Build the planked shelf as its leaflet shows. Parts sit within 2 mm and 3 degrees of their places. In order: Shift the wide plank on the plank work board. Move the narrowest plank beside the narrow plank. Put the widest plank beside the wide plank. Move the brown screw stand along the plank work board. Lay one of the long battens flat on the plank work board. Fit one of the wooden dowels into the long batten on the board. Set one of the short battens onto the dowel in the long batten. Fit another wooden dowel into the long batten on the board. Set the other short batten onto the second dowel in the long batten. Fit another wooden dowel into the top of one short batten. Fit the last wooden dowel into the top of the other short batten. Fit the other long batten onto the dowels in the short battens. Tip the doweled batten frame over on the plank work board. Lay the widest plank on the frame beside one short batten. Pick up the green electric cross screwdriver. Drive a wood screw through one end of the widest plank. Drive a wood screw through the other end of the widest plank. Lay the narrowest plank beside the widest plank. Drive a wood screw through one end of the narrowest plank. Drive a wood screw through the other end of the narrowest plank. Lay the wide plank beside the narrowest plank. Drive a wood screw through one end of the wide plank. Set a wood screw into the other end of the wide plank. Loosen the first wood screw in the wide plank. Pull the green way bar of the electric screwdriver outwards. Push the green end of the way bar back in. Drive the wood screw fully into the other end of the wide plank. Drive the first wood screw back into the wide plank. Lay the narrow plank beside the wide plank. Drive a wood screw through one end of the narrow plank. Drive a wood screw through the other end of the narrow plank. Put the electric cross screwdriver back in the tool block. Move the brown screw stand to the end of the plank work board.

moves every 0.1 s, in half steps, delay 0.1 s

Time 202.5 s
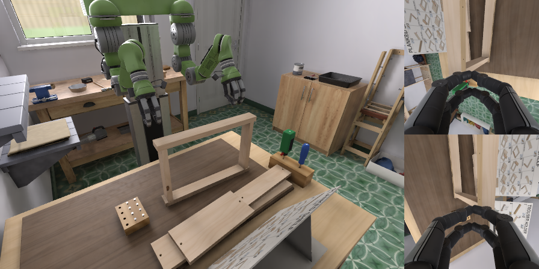C532 R456587415526588460543452424000t518497644i518507645m482505645r482495645e406577493 L539588463525588459456548576000t518505645i518495646m482496645r482506645e491579541

Rr500499500 B498498500
Ri500499500r500499500 Lt500500499i500501499 B492491500
Rt500494501i500504502m500505502r500494502 Lt500505500i500497501m500495501r500505501 B484480500
Rt500496501i500502502m500504502r500496502 Lt500503500m500496501r500503501 B479473501
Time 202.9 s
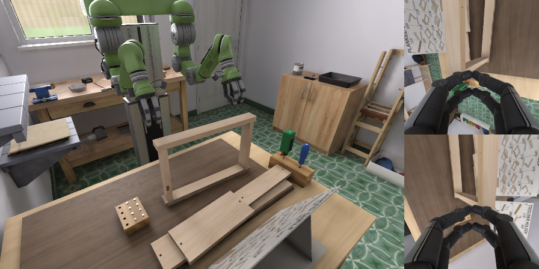C532 R456587415526588460544452424000t518494645i518508646m482508645r482493645e404577494 L539588463525588459456548576000t518507645i518494646m482494645r482508645e490579541

R482498501499500498500i500500501m500502501r500498501 Lt500503501i500498501m500497502r500502501 B480474501
Ri500498500m500499500r500501500 Li500501500 B488485500
Rt500501500i500497499m500498500r500502500 Lt500500501m500501501r500499501
Rm500497500r500503500 Lt500499500i500502500m500503500r500498500
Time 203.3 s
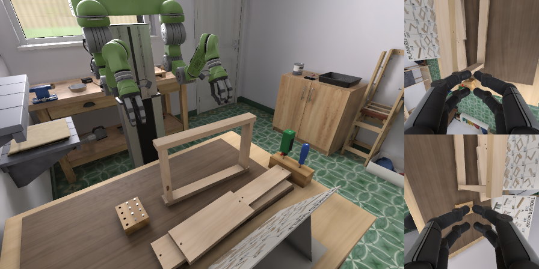C532 R440587416527587460543451424003t518490646i518509647m482511646r482489646e392577494 L523586464526587459456548576003t518511646i518492647m482490647r482511646e478579542

Rt500497500i500498499m500502500r500503500 Lt500498498i500506497m500506497r500495497
Ri500498500r500503500 Lt500481489i500530481m500529481r500471482
Rt500503499i500494497m500494497r500505497 Lt500468478i500544461m500544462r500457464
Rt500521489i500472481m500470482r500527482 Lt500470479i500540464m500540465r500460467
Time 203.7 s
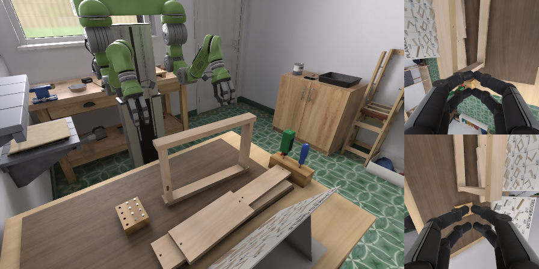C532 R446587416526588460544452424002t518488646i518506647m482511646r482493646e393577494 L529589464525588460455547576000t518509644i518498644m482496644r482507644e479579542

Rt500534478i500457462m500454463r500542463 Lt500477485i500533473m500533474r500468476
Rt500530479i500460465m500458466r500540466 Lt500484490i500525482m500525483r500475484
Rt500523484i500468474m500466474r500532475 Lt500491494i500517489m500516490r500484491
Rt501517490i500475483m500474483r500525483 Lt500497498i500507496m500507496r500493497
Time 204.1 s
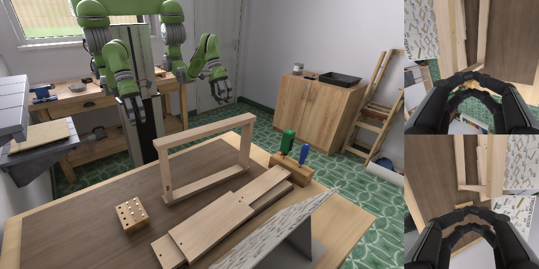C532 R442587416527588460543452424000t518493644i518502644m482505644r482496644e393577494 L525587464526588459456548576000t518508643i518498644m482497644r482506643e478579542

Rt501510494i500483490m500483490r500516490 Lt500504501i500497501m500497500r500504501
Rt500503498i500493496m500492496r500507496 Lt500504501i500496502m500496501r500505501
Rt500496500i500503501m500502500r500497500 Li500497501
R493500504t500496501i500504502m500503501r500496501 L493498504t500487494i500518489m500518490r500482490
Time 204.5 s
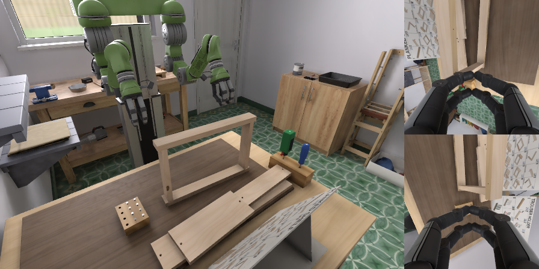C532 R444587416526588460544452424000t518491644i518502644m482506644r482495644e393577494 L527588464525588459456548576000t518512644i518496645m482493644r482509644e478579542

R495510503i500504501e502512499 L495510503t500472482i500537469m500538470r500462471e502512499
R498528501t500513494i500483490m500482490r500518490e501528497 L498528501t500468477i500541460m500542461r500458463e501528497
R503544501t500529482i500463470m500463471r500538471e502542499 L502544499t500475483i500534471m500535471r500465473e502542499
R503554501t500535473i500457455m500456456r500545456e498550501 L503554501t500481488i500527479m500527480r500473481e498550501
